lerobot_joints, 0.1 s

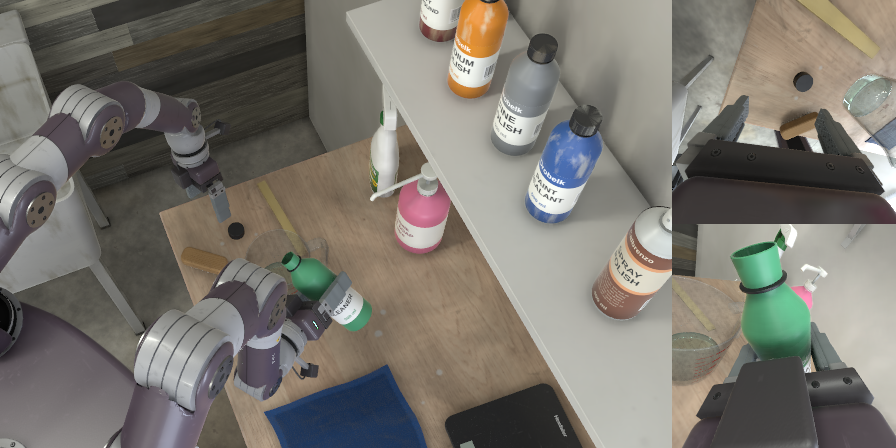R joints -12 47 66 78 5 -89 -43, 507 -114 176, 97 12 -20, 22 -70 68, 64. L joints 9 76 8 61 19 45 148, 531 216 83, -11 -25 -96, -14 -96 26, 94. Torso joints 936. Camera 31 -496 1476, 39 30 -87, 62 -79 0
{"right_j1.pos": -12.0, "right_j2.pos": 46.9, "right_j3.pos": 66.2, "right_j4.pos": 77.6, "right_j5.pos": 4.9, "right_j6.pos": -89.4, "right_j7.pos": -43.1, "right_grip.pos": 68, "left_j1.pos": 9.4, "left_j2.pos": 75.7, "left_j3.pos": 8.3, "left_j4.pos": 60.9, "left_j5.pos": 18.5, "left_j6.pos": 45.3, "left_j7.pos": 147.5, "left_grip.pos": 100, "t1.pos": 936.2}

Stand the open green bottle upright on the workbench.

{"right_j1.pos": -7.6, "right_j2.pos": 46.4, "right_j3.pos": 66.8, "right_j4.pos": 78.8, "right_j5.pos": -3.7, "right_j6.pos": -89.0, "right_j7.pos": -36.2, "right_grip.pos": 58, "left_j1.pos": 9.4, "left_j2.pos": 75.6, "left_j3.pos": 8.3, "left_j4.pos": 61.0, "left_j5.pos": 18.5, "left_j6.pos": 45.3, "left_j7.pos": 147.5, "left_grip.pos": 100, "t1.pos": 936.3}
